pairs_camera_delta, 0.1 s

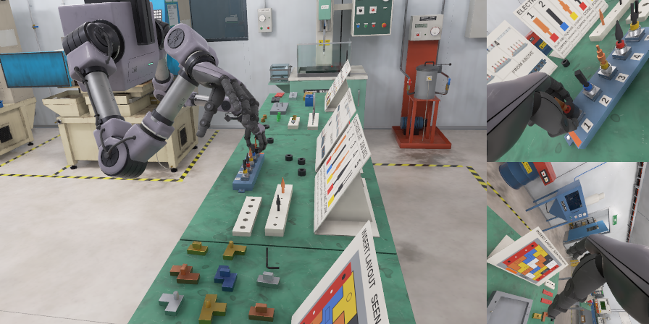R -33 -65 759, -4 98 -22, 88 -7 -47, 96, tips 15 -12 123, 26 105 124, 5 106 125, -16 106 122, -40 102 103. L 53 -60 1737, 5 93 38, -84 -17 51, 30, tips 16 -26 124, 23 -72 125, 5 -71 125, -12 -41 57, -27 -38 53. Base. Camera 666, -6 -92 -38

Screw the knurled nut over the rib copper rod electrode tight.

R: position x=+0 y=+0 z=+0 rotation rx=-0.1 ry=+0.0 rz=+0.0 | L: position x=+1 y=+1 z=-2 rotation rx=-1.3 ry=-25.8 rz=-10.9 grip=+4 thumb thumb_x=+0 thumb_y=+2 thumb_z=+0 index index_x=+0 index_y=-1 index_z=+0 middle middle_x=+0 middle_y=-1 middle_z=+0 ring ring_x=+0 ring_y=+0 ring_z=+1 little little_x=+0 little_y=+0 little_z=+0 | base forward=+0 left=+0 turn_left=+0.0
